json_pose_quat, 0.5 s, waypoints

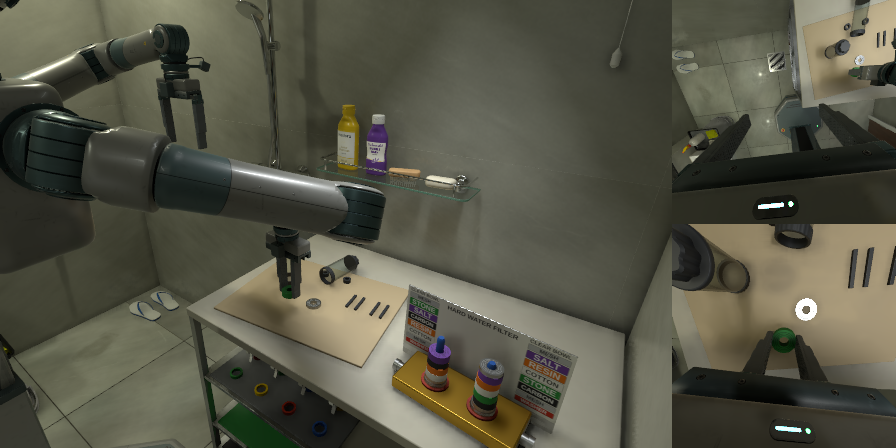R 511 -242 70, 0 0 -100, -12 -99 0, 40. L 490 104 445, 0 0 -100, 0 -100 0, 128. Base. Camera -158 -860 678, 75 52 -41, 57 -82 1
{"right": {"position": [0.511, -0.242, 0.070], "rotation": [0.000, 0.998, -0.061, 0.000], "gripper": 0.040}, "left": {"position": [0.490, 0.104, 0.445], "rotation": [0.000, -1.000, 0.000, 0.001], "gripper": 0.128}, "base": [0.000, 0.000, 0.000]}

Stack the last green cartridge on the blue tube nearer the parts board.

{"right": {"position": [0.493, -0.440, 0.137], "rotation": [0.001, 0.998, -0.061, -0.002], "gripper": 0.038}, "left": {"position": [0.490, 0.103, 0.445]}}
